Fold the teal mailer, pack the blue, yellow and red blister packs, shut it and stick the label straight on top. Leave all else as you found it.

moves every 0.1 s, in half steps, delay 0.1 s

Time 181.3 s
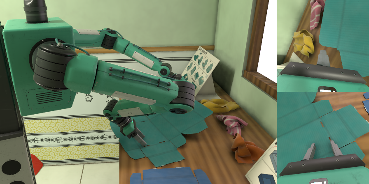C522 R505662506561579508511501401053e534581447 L570649588561577481422553466000e455564615

hold
hold
L499500499
hold
L500500494497502500500
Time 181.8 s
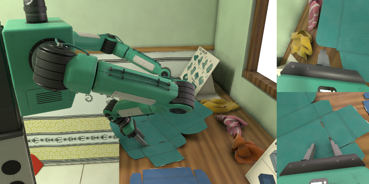C522 R505662506562578508511501401053e534581447 L570652587561576478422553466000e454569614

L508496473486510494500
L516490452475518488500
R499520501498502504500 L507480458479514489500e487548493
L495466472490506495500e496494507
R497520500498500504500 L484456477496502501500
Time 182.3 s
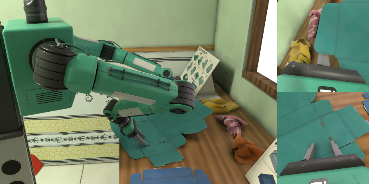C522 R505662507562578507511501401054e534581447 L572649580563568462422553466000e452579613

L474454478495502510500
L458448473489502527500
L446440466480500546500
L437440463471500563500e520450498
L433444458464502575500e532466481
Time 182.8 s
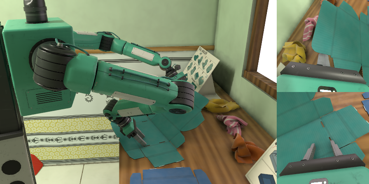C522 R505662507562578506510501400054e533581447 L562635574545576454412529462000e450567618

L431454458459502579500e541488470
L429466457459500579500e544502465
L429482457462498577500e535518464
L429498457468500568500e525530468
L428520458480504552500e512530481
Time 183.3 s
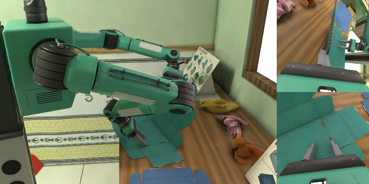C522 R505662507562578506509501400054e533581447 L544626565493568427419454464000e457563613

L425536458493508537500e500522494
R497520500 L414558455509512519500e481512515
L419546466520514501500
L424538475529514490500
L431536477532514487500
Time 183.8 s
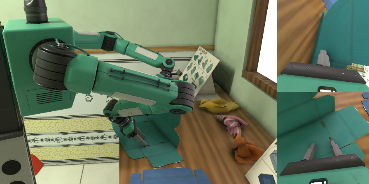C522 R505662507562578506509501400054e533581447 L524635556474568431426441469000e454566615

L440532477533514483500e481462521
L448530477532512481500e487462515
L457528480525508482500e487474512
L462526483515504483500e490482510
L469524488509502486500e486492511
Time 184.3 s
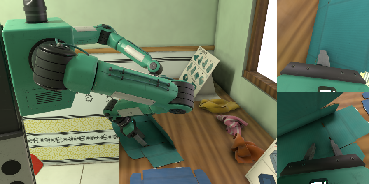C522 R505662507562578506509501400054e533581447 L509643550482587454415463463000e448557621

L476520489507500487500
L482516492505500490500
L490512495
L507502502498500504500
L524494511495500510500
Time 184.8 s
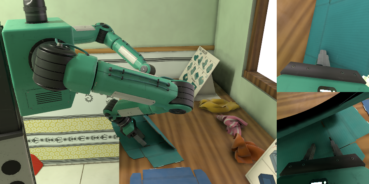C522 R505662507562578506509501400054e533581447 L505647548489590458412472462000e445555623

L542492518491500520500
L552492523486498526500
L554496523481498532500e549536456
L550504521479498533500
L542510518483498532500
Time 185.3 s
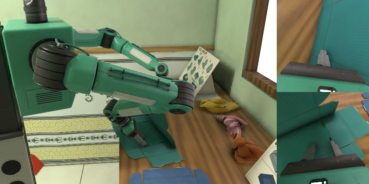C522 R505662507562578506509501400054e533581447 L517645554471580448421449466000e453561617

L535510519488498525500
L532504552501502504500
L533498593519506482500e503476503
L511480619534508466500e467436547
L481464620541510456510e427412580
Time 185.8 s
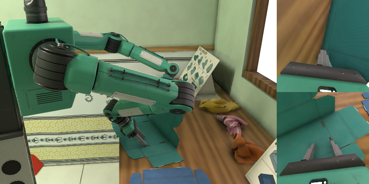C522 R505662507562578506509501400054e533581447 L526646569466580451423447466000e461566608

L449462589541508450507
L428468546535504450500
L413476507530502450506
L403484476526502451500
L398494445523500457510
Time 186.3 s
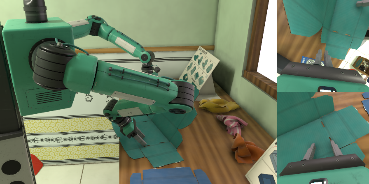C522 R505662507562578506509501400054e533581447 L509639584507598482408499460009e433545630

L403506424519500465500
R497512497 L414516411519498474512e487520507
R497502497e503500492 L419522406520496478500e523542492
R512490513494486520524e516472476 L424522402520496481512e549562482
R538478541487468545500e533426453 L422522400520496481500e570580470
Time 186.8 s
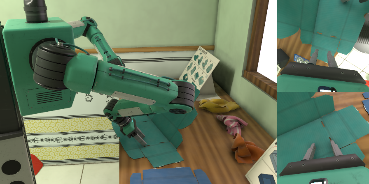C522 R506662507560580506511500401053e534581447 L484642563535594501413532462042e422548635

R558476564485458560528 L425520400520494481512e591596450
R560488570487462556500 L425524400520494481500e603616428
R544496555492476538500 L434530403519496482509e603626405
R520498527498490518500 L448538406517496484500
L475542424513496488500
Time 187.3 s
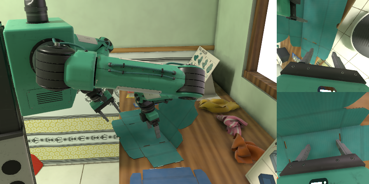C522 R518659521521598508539499408090e539566440 L465649537550585519422553467065e445575619

L504542449
L516532476
L510516493
hold
hold
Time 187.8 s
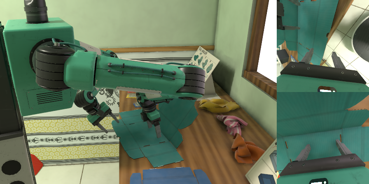C522 R518659521520598508539500408090e539565440 L466657528553582523425557468065e454591604

hold
R501512499500504500500 L525518521500506500500e494474520
R501528499500508500500 L551538537500510500500e488458536
R500532500500506500500 L556550536e488472528
R499526499 L545544524500502500495e494488511
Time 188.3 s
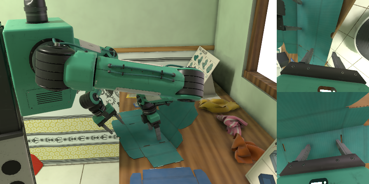C522 R519663521520598507536500407090e538567440 L473662533554582521424558471065e453587608

R500518497 L524506511e500486508
L508468503497500500480e501476513
L503452500492500500500e494468522
R496518498499500501500 L510448502483500499484
L514452503477502502500
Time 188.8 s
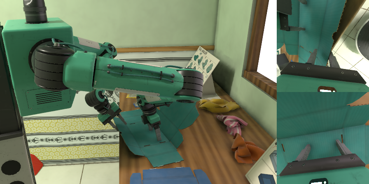C522 R519663522520598508535500406090e538569441 L477660535553583517423556469030e452582611

L525458506474502502495
L538466511473502503500
R496518496 L548474516473502503500
L557486520477502505500e471450533
L560500520481504507500e485458519
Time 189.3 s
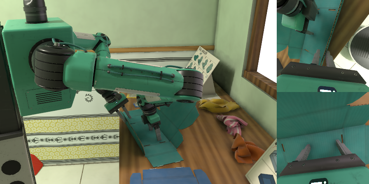C522 R519663522520598508535500406090e538569441 L486652538550587496420544459021e442570623

L555510517484504507500e493470513
L543516514486504508500
L531518512490504507500
L521514508493502507500
L508506500494504508500
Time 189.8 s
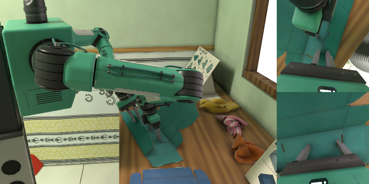C522 R519663522520598508535500406090e538569441 L497655541542589482416531457021e440563626

L502498496495506513500
L492490488497506520500
L481486480498508524500
L468492475498510527500e530470483
L461504476498508527494e516498491
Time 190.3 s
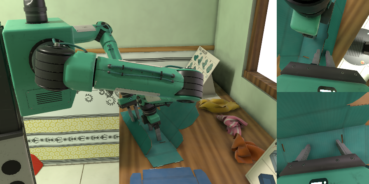C522 R519663522520598508535500406090e538569441 L494653539525594476409515461020e445554623

L461516482496506525500
L468524486496506523500
L480518491497504514500
L493506496498500504486
L497500500500500500500
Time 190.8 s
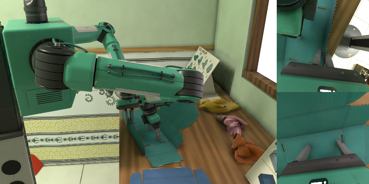C522 R519663522520598508535500406090e538569441 L486657535507596473406497465005e449554621

R496516496
R496504496
R496488496499498501489
R496452490503498506500
R493416481508498512479 L500500500
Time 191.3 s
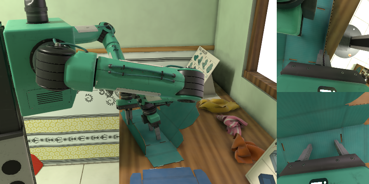C522 R519661521519598507535500406079e538568440 L487657535507596473406497465002e449554621

R484406460511498517500 L511500500
R471416440511498520476 L525500504
R459442418512498522500 L530500505
R449470402511498523476 L527500505
R444492394509498524500e481498375 L514506500
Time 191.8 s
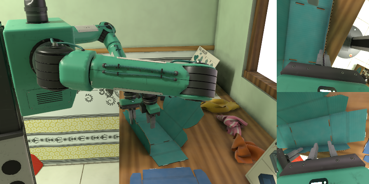C522 R511641506503598518535516408024e541557418 L492657537507596473406497465002e450554620

R445502395506500524487 L504512499
R453506409505500520500 L497514500
R465506431504500516500
R481504460501500510500
hold
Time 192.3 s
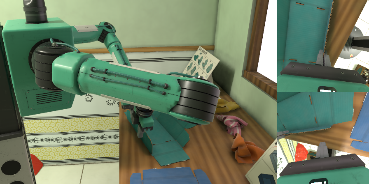C522 R500642483485596524532527409000e534558389 L493657537507596473406497465002e451554620

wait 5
R500500500
hold
hold
hold
R505522506513500479500 L497512500
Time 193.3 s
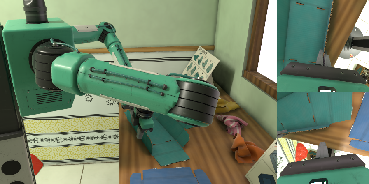C522 R499642483484596523532527409000e533558386 L493657537507596473406497465002e451554620

R512544513528498457500 L496510501
R515554513527498461500e472578474
R519558512515500478500e476570484
R541544508506500492500e490528495
R565518510501500499500e506484500
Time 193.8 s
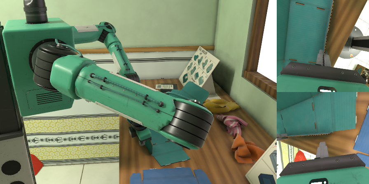C522 R503653485507592538539533414000e529571382 L493657537507596473406497465002e451554620

R571504523498500504500 L496508501
R565498546495500510500
R543498566495500513500
R519496578497500511500
R491496575497500508500
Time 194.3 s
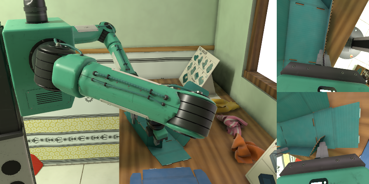C522 R519656494501593537538534414000e533567391 L493657537507596473407497464002e450554620

R470498564498502507500
R456498550
R448498532e506514544
R451498518
R463500507
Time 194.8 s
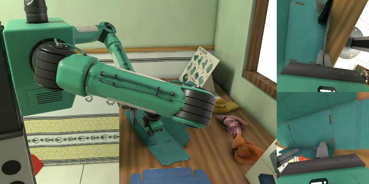C522 R512655509496594535535534413000e537571407 L493657537507596473407497465002e451554620

R477500502
R489500500
R520498481
R557494455
R584494432508506512500
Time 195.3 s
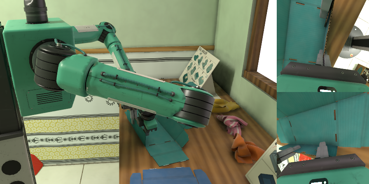C522 R509655509496594535536534413000e537571407 L493657537507596473406497466002e451554620

R593498421520518525500
R590500421529528533500
R584502426534532539500e441524388
R595506452530530535500e446558428
R611516486519524529500e475564491
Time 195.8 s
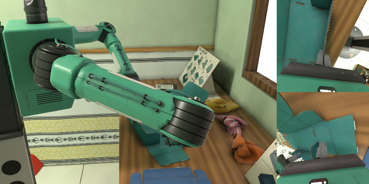C522 R532655490483582554510556418000e527569378 L493657537507596473406497465002e450554620

R617522516511518526500
R619522533506516524500
R582518555511516523500
R519512584518516522500
R465500568521512508500
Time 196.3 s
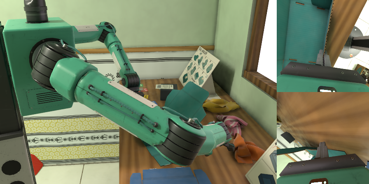C522 R562660494475569568480565427000e526584387 L493657537507596473406497465002e451554620

R441480517519506482500
R431466485508500465500e484466430
R424462495494496462500e510432458
R430468516484488463500e531424501
R450480528479476460500
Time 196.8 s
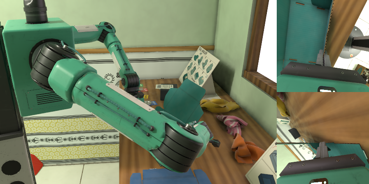C522 R548655500488565575488574434000e524581380 L493657537507596473406497465002e450554620

R462490533476468460500
R467494532473466460500
R468500539469470461500
R474506554464478465500
R485514563464490471500
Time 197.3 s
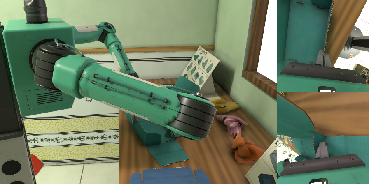C522 R538653508499583556532554422000e534569393 L493657537507596473406497465002e450554620

R498524562472500479500
R508528550481504488500
R513526532486504494500
R509516516492502497500
R503506506
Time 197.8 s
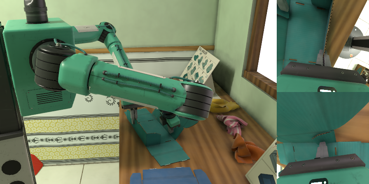C522 R538658522513592536541528413000e538571417 L493657537507596473406497465002e451554620

R496494484506500495500
R489476450515498486500
R480460420515498478510
R473450404507500469507
R466452420494510462528
